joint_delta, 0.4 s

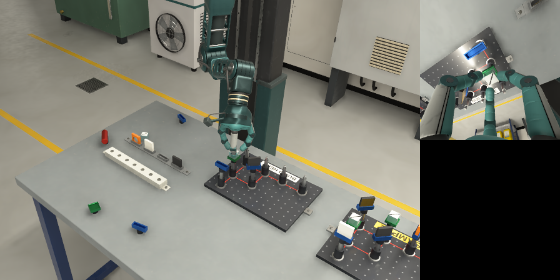R joints -58 -20 133 -18 -78 -153, 230 184 975, -1 1 -100, -87 -50 0, 32, tips 0 -24 152, 21 12 152, -22 13 152. Torso joints 832. Base. Camera 1097 783 1768, -63 -51 -59, -64 77 2

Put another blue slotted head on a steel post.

R591564509507431466505t500497500i502501500m498501500 B500500500
